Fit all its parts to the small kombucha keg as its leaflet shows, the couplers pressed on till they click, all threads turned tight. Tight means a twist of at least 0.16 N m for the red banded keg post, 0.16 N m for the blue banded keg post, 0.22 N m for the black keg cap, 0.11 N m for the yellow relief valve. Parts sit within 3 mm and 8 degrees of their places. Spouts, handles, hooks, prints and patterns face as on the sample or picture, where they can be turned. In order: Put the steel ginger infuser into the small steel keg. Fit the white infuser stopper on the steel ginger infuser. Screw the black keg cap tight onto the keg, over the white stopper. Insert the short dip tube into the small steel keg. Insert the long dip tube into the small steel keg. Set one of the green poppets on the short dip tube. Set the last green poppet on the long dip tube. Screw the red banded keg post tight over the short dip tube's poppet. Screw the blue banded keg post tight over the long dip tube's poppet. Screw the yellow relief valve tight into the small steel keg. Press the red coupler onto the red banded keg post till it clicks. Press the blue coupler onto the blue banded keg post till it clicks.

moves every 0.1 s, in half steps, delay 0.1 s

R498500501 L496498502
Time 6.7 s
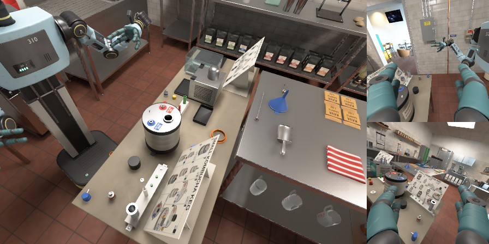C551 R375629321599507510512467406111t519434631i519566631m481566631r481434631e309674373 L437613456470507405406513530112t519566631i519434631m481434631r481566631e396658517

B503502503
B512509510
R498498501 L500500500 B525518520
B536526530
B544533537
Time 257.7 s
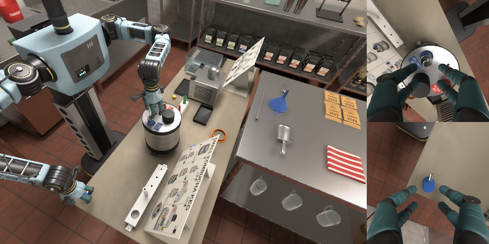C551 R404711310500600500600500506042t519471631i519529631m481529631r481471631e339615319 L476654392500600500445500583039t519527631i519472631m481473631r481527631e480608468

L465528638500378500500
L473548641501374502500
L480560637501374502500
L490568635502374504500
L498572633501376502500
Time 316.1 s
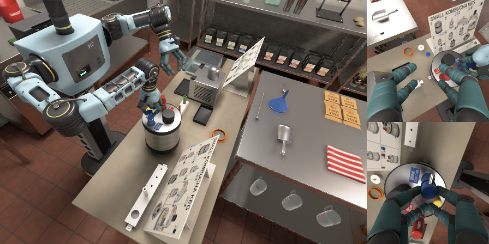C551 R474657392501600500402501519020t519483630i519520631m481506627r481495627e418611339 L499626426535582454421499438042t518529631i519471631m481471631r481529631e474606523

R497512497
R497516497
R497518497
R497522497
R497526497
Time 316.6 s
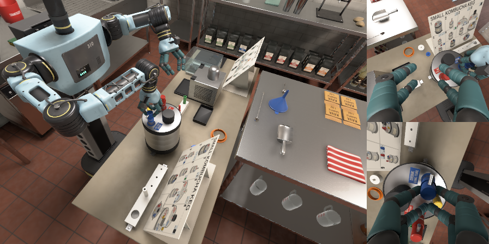C551 R474658392501600499402501519020t519483630i519519630m481506627r481495627e418612339 L499626427535582454421499438042t518529631i519471631m481471631r481529631e474606523

R497526497
R498500496
hold
hold
hold
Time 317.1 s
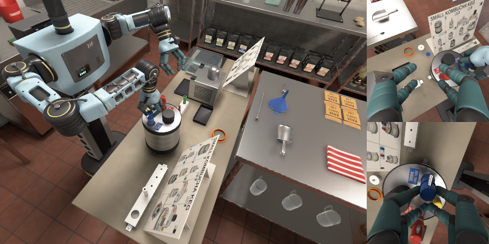C551 R474659392500600499402501519019t519483630i519519630m481506627r481495627e418612339 L499626427535582454421499438042t518529631i519471631m481471631r481529631e474606523

hold
hold
R497504497
R497508497
R495512498
R497518497
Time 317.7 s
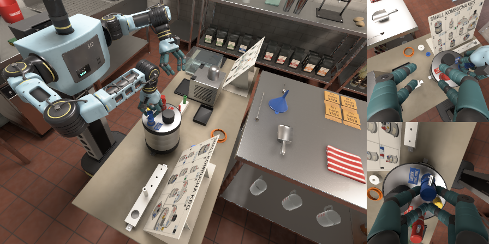C551 R474659392500600500402501519019t519483630i519519630m481506627r481495627e418612339 L499626426535582454421499438042t518529631i519471631m481471631r481529631e474606523

R497520497
R497522497
R497526497
hold
R498528496
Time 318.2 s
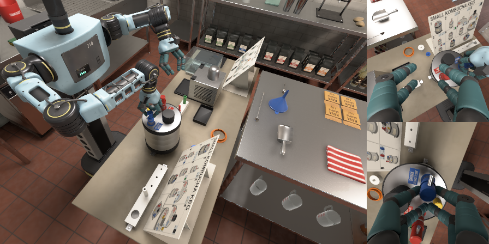C551 R473659392501600499402501519019t519482630i519518630m481506627r481495627e418612339 L499625427535582454421500438042t518529631i519471631m481471631r481529631e474606523

R498528496
R498530496
R498532496
R498534496
R498536496
R501502497500500500500
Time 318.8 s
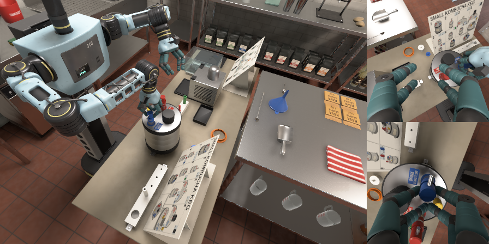C551 R473659392501600498402502519019t519482629i519518629m481506627r481495627e419612340 L499625427535582454421500438042t518529631i519471631m481471631r481529631e474606523

R500500496503500501500i500474489
R500502496
hold
hold
hold
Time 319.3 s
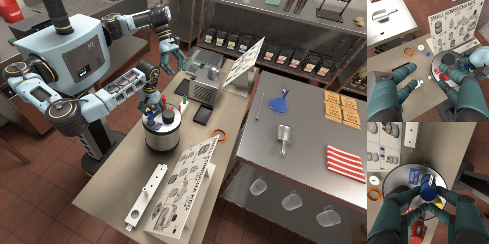C551 R474659392500600498402501519019t519483630i519519630m481506627r481495627e419612340 L499626426535582454421499438042t518529631i519471631m481471631r481529631e474606523

R497500499500500500500
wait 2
L497500499
hold
R497498499500500500500
hold
